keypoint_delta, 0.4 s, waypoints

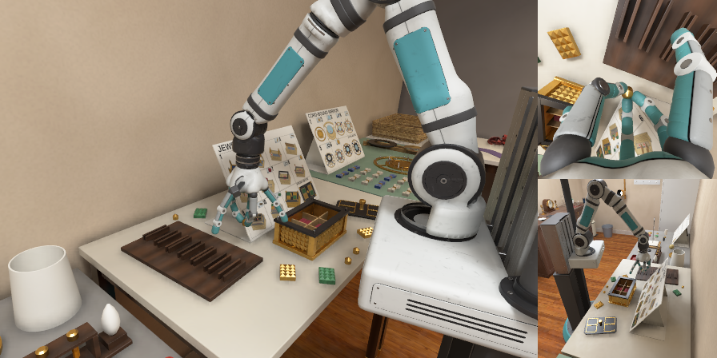R -42 411 792, -1 100 0, -40 0 92, 12, tips 0 -13 146, 89 -29 145, 9 12 146, -9 12 146, -97 -32 141. Base. Camera 518, 2 35 94, 100 -5 0

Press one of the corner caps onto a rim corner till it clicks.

R579485556504499517500499484t500519488i500500500m490486490r511486490l508503504 B500500500
